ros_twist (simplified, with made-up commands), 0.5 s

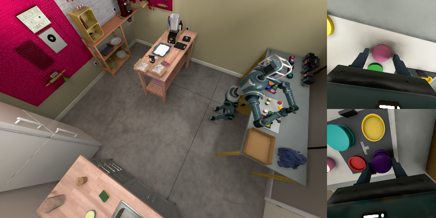R 358 -285 60, 0 0 -100, 0 -100 0, 54. L 524 -91 34, -2 -1 -100, 0 -100 1, 69. Base. Camera -513 -1286 1476, -23 35 -91, 87 48 -4

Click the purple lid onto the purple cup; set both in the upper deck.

right_twist: {linear: {x: 0.001, y: 0.001, z: -0.021}, angular: {x: 0.00, y: 0.00, z: 0.00}}
right_gripper: {position: 0.044}
left_twist: {linear: {x: 0.000, y: 0.000, z: -0.018}, angular: {x: 0.00, y: 0.00, z: 0.01}}
left_gripper: {position: 0.069}
cmd_vel: {linear: {x: 0.000, y: 0.000}, angular: {z: 0.000}}
